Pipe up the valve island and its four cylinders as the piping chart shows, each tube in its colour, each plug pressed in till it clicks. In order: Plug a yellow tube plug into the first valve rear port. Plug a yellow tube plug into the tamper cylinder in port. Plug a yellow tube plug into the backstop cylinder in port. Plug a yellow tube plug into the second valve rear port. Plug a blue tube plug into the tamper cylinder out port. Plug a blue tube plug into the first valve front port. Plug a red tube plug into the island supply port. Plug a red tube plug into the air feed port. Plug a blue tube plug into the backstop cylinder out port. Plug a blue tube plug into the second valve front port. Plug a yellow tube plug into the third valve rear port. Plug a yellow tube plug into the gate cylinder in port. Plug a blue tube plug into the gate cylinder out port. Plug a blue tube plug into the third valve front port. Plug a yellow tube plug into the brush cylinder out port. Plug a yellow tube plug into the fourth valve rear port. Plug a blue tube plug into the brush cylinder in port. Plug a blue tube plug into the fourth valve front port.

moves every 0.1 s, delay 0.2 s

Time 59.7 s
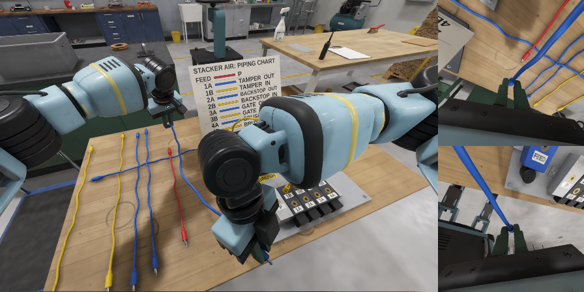C546 R523588268532590471565501576013e581531298 L453597372488598516423500437013e418542299 E500546

R537484530506493508500e551495475 L524496476494486493500
R538485530506493508500e551489469 L527497475494486492500
R538487530506492508500e548491466 L529499473494485492500
R537488530506491510500e545501464 L532499469495485492500
R537489529506490511500 L535498467496485492500
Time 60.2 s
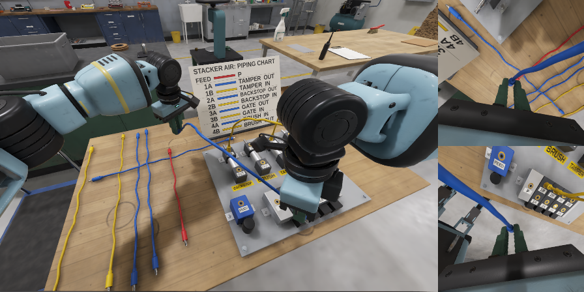C546 R541580282522596484555501583013e609527286 L464595361498600502440501420013e417543299 E500546

R536493526505490511500 L537500466496485491500e495506499
R534496525505489511500 L538501466496486491500e497506499
R530499525505488511500 L539502465496486491500e498508499
R525501525505489512500 L541501466497485491500
R519504526504489512500 L540501468498484490500
